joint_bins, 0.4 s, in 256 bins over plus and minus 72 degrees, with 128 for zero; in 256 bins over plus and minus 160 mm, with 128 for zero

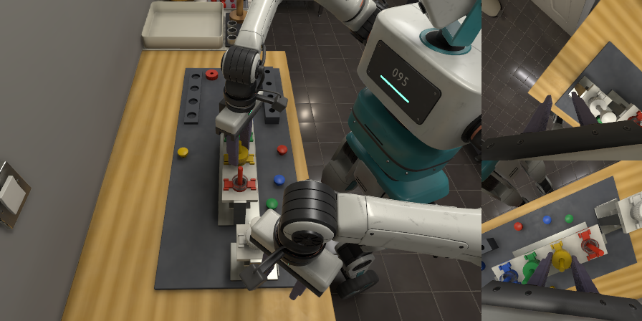R joints 125 9 -127 78 -48 72 102, 505 -59 167, 0 0 -100, 78 63 0, 46. L joints 120 36 -119 73 -64 88 59, 548 268 195, 0 0 -100, 47 -88 0, 50. Torso joints 391. Base. Camera 691 401 777, -23 -57 -79, -93 36 2

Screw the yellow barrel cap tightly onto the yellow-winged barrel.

132 124 121 128 136 124 209 73 128 128 128 128 128 128 128 100 129 128 128 128
